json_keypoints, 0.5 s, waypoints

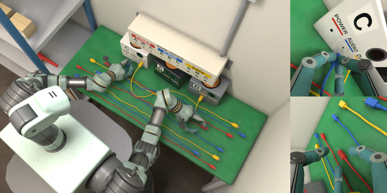R 499 -248 46, 17 -80 -57, -12 56 -82, 45, tips 0 -30 147, 26 15 146, -26 15 146. L 539 238 55, 87 3 -49, 49 2 87, 5, tips 0 6 145, 14 -5 147, -10 -4 147. Base. Camera 60 -323 1372, 27 26 -93, 63 -77 -3
{"right": {"points": [479.4, -152.2, 114.7, 503.4, -266.4, 72.2, 495.6, -230.1, 19.3], "thumb": [0.0, -30.3, 146.7], "index": [26.2, 15.4, 146.2], "middle": [-26.4, 14.9, 146.3]}, "left": {"points": [434.4, 234.7, 113.6, 544.9, 238.6, 65.4, 532.7, 238.2, 43.7], "thumb": [0.0, 5.6, 145.3], "index": [14.3, -5.2, 146.6], "middle": [-9.8, -4.1, 146.7]}, "base": [0.0, 0.0, 0.000]}

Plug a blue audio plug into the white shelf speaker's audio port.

{"right": {"points": [480.1, -154.1, 114.0, 504.2, -268.5, 71.6, 496.3, -232.1, 18.6], "thumb": [0.0, -29.8, 146.5], "index": [27.1, 15.4, 146.9], "middle": [-27.0, 15.0, 146.9]}, "left": {"points": [435.1, 232.6, 113.3, 544.4, 236.5, 62.9, 534.6, 236.2, 45.5], "thumb": [0.0, 0.6, 143.1], "index": [2.1, -2.0, 140.6], "middle": [2.2, 0.9, 139.8]}}
